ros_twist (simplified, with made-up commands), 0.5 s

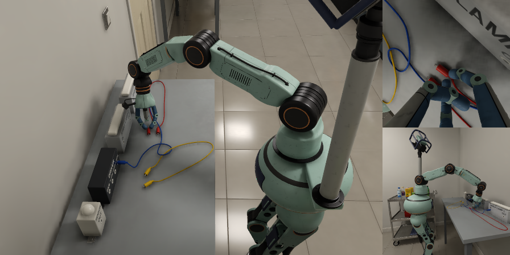R 553 -237 25, -7 37 -93, 17 -91 -38, 22, tips 0 28 102, 12 7 146, -12 7 147. Base. Camera 272 828 982, 6 -74 -67, -100 -5 -4

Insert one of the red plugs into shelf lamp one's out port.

twist: {linear: {x: -0.001, y: 0.002, z: -0.020}, angular: {x: 0.00, y: 0.00, z: 0.00}}
gripper: {position: 0.022}
thumb: {thumb_x: 0.000, thumb_y: 0.000, thumb_z: 0.000}
index: {index_x: -0.002, index_y: 0.002, index_z: 0.003}
middle: {middle_x: 0.001, middle_y: 0.002, middle_z: 0.000}
cmd_vel: {linear: {x: 0.000, y: 0.000}, angular: {z: 0.000}}
